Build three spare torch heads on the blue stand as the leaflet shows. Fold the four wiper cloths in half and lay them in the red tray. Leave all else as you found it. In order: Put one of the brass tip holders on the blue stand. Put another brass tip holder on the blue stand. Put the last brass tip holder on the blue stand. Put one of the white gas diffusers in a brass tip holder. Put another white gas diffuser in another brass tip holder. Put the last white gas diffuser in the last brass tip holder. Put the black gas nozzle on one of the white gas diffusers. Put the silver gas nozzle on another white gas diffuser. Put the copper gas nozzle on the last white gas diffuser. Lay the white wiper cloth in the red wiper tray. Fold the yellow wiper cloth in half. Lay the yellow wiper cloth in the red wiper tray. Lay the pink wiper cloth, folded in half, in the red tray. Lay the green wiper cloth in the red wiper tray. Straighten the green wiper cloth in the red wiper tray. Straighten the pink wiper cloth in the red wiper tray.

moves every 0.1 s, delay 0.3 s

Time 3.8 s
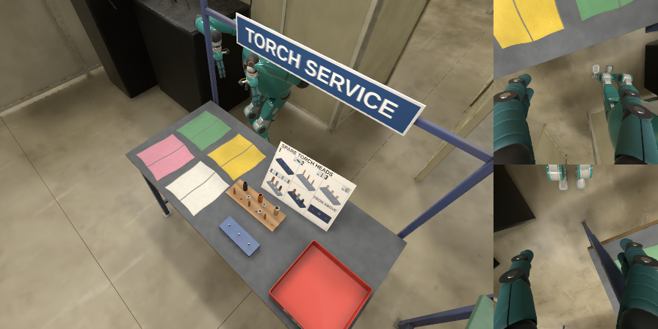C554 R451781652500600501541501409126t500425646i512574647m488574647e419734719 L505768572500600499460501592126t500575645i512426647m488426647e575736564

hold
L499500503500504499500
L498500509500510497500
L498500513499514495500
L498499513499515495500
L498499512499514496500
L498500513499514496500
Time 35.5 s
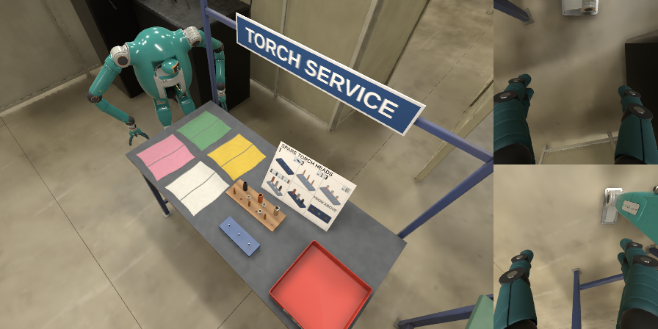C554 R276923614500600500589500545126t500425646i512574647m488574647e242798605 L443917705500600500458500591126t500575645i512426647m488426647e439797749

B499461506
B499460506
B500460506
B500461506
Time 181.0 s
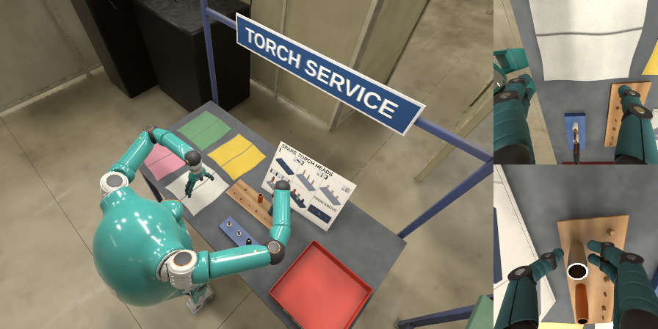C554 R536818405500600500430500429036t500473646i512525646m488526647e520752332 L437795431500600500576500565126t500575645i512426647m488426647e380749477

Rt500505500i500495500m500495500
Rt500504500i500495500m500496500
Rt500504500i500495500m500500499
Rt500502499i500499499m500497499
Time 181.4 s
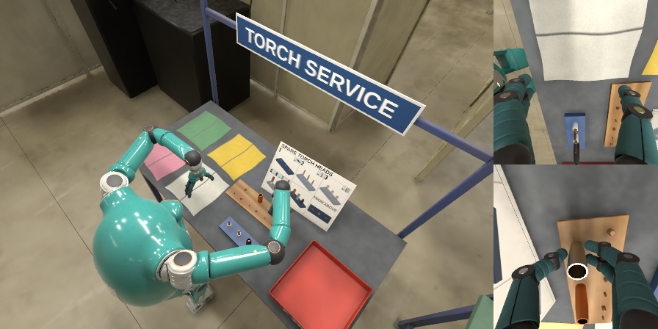C554 R536818405500600500430500429025t500479645i512521646m488521646e520752332 L437795431500600500576500565126t500575645i512426647m488426647e380749477

Rt500506498i500497499m500494498
Rt500509496i500495497m500490497
Rt500509496i500495498
Rt500509497i500495499m500489497
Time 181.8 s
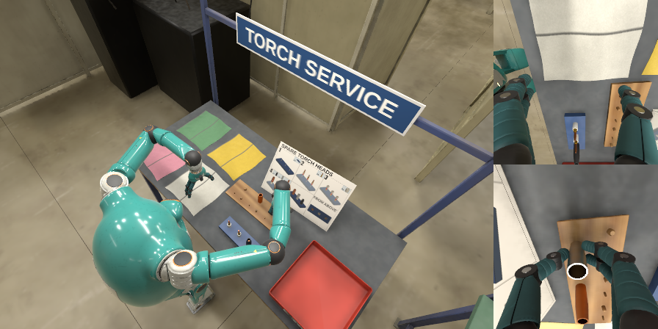C554 R536818405500600500430500429020t500482646i512516646m488521646e520752332 L437795431500600500576500565126t500575645i512426647m488426647e380749477

Ri500497499
hold
Ri500498499
Rt500505498i500501500m500491497
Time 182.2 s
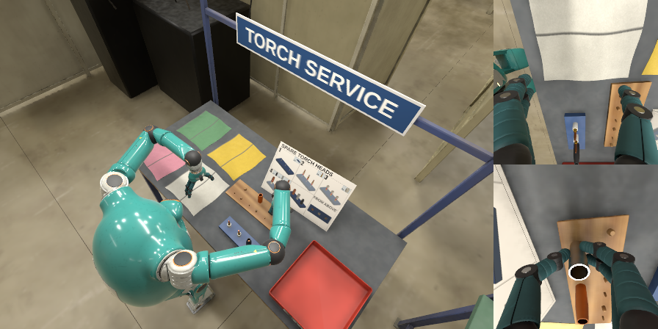C554 R536818405500600500430500429016t500484644i512513645m488520647e520752332 L437795431500600500576500565126t500575645i512426647m488426647e380749477

hold
hold
Ri500499500
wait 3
R500489500t500507498
R499478500i500499500
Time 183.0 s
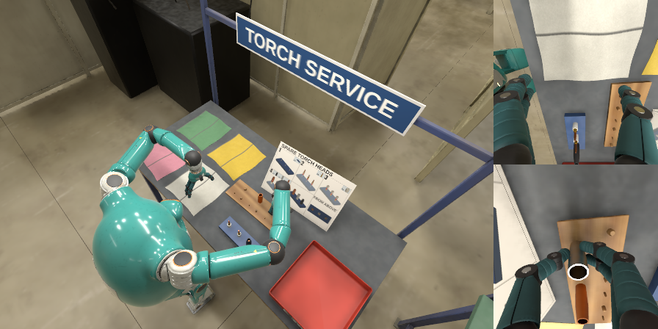C554 R536818405500600500430500429016t500483645i512513645m488520647e520752332 L437795431500600500576500565126t500575645i512426647m488426647e380749477

R496474498m500490497
R492477495t500508497i500498499
R487480492t500509497i500497499m500489497
R484484490
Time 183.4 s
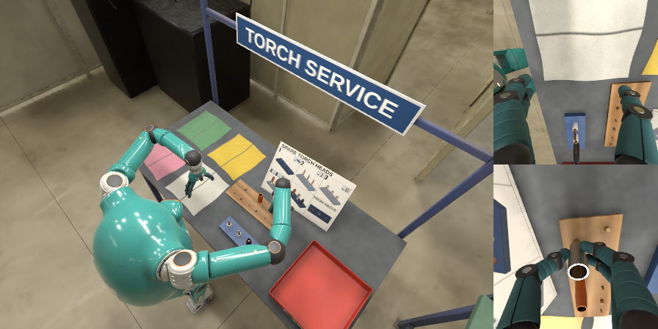C554 R535811405500600500430500429016t500483645i512513645m488520647e521748331 L437795431500600500576500565126t500575645i512426647m488426647e380749477

R481487489m500488496
R480488488
R479491488
R479493488e501492488
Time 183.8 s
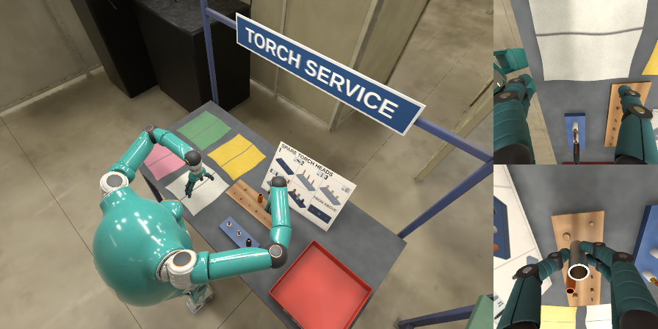C554 R528803401501600500430500429015t500484645i512513645m488520647e522745326 L437795431500600500576500565126t500575645i512426647m488426647e380749477

R479494488
R478494488
R478494488
R478495487
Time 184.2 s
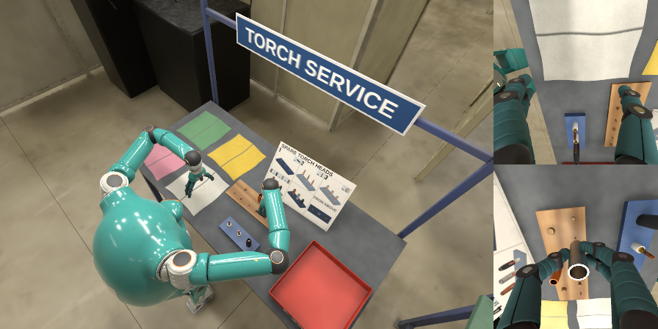C554 R519800395501600500430501429015t500484645i512513645m488520647e522742320 L437795431500600500576500565126t500575645i512426647m488426647e380749477

R478496487
R478496488
R478496488
R478497487
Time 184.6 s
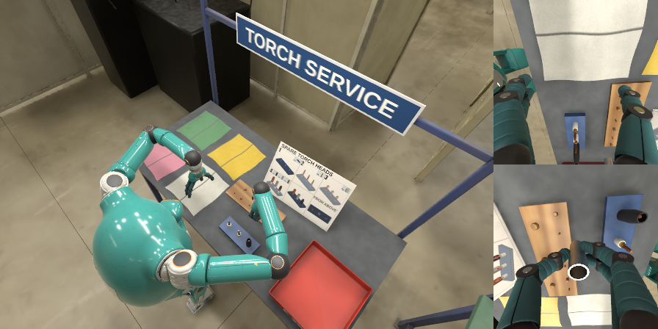C554 R510798390500600500430500429015t500484645i512513645m488520647e522741317 L437795431500600500576500565126t500575645i512426647m488426647e380749477

R478498486
R478499486
R479501486
R480503486
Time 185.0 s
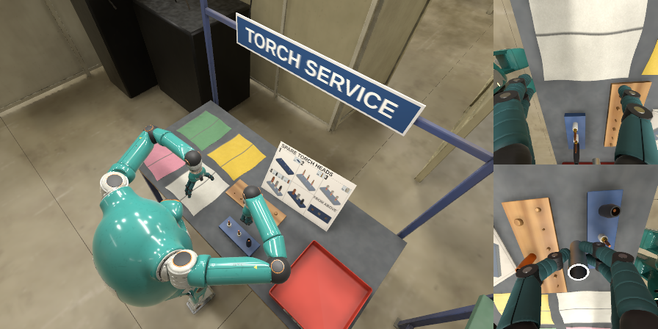C554 R500796385500600500430500429015t500484645i512513645m488520647e522740313 L437795431500600500576500565126t500575645i512426647m488426647e380749477

R480506485
R482507485e499498493
R490505491
hold
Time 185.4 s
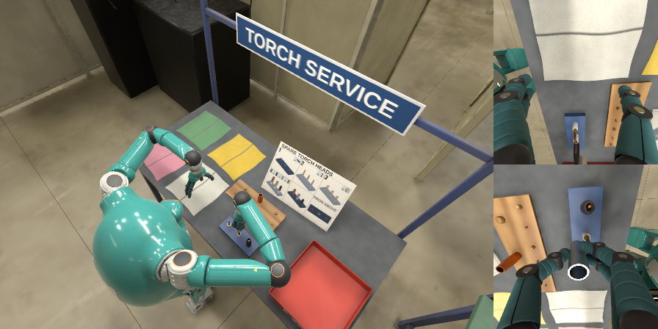C554 R490798378500600500430500429015t500484645i512513645m488520647e522739310 L437795431500600500576500565126t500575645i512426647m488426647e380749477

hold
hold
hold
hold
